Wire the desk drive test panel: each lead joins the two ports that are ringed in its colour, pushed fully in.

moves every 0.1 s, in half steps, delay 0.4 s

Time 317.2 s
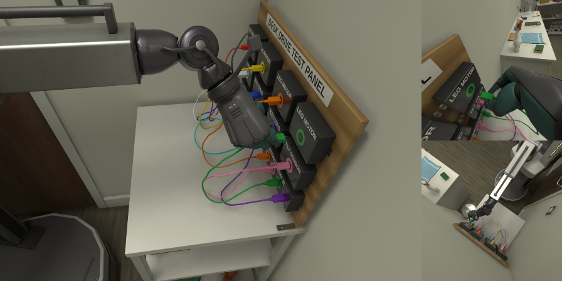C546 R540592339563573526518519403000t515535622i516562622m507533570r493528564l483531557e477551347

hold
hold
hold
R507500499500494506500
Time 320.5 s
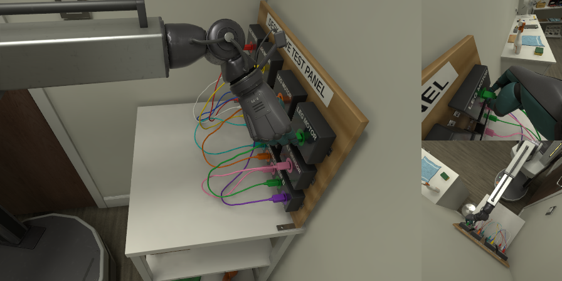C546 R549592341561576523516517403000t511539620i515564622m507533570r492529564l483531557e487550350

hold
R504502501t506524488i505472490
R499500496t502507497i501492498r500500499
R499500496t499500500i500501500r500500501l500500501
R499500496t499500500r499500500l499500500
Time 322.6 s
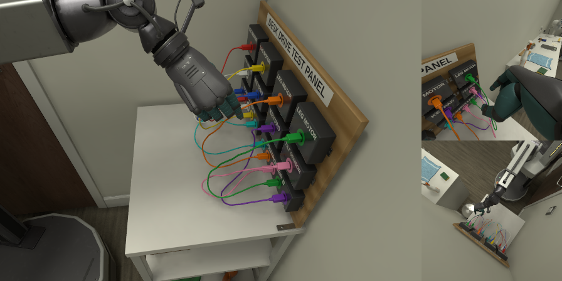C546 R513575344544583533553505415020t515520622i515576623m506536585r492531577l482532569e449536343

R477496500
hold
hold
hold
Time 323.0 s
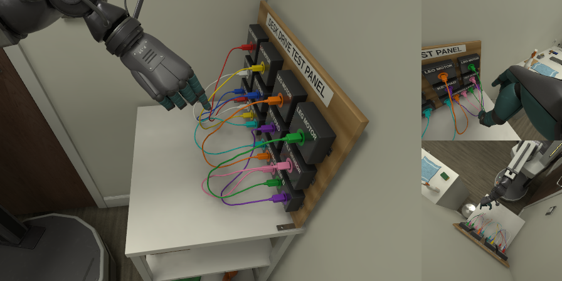C546 R496571346535588534569501427041t515507622i515589622m506536586r492531578l482532570e433532341

hold
hold
hold
hold
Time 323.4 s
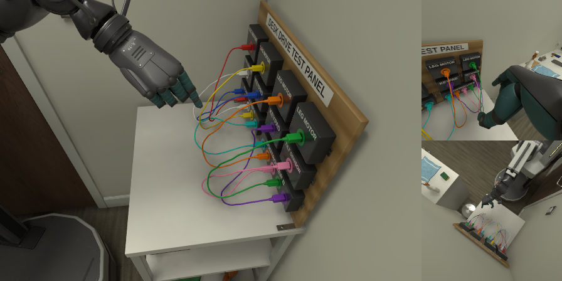C546 R493571346533588533571500430043t515505622i515590622m506536586r492531578l482532570e430532340

hold
hold
hold
hold
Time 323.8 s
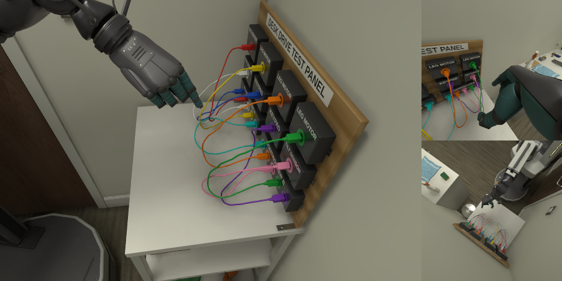C546 R493571346533588533571500430043t515505622i515590622m506536586r492531578l482532570e430532340

hold
hold
hold
hold
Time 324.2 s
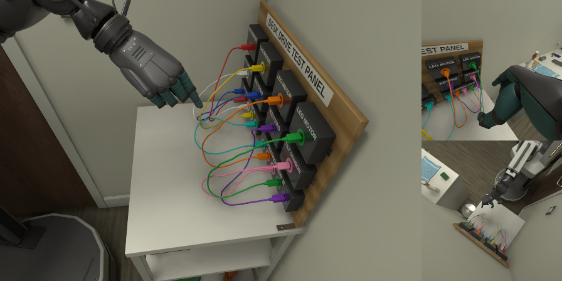C546 R493571346533588533571500430043t515505622i515590622m506536586r492531578l482532570e430532340

done
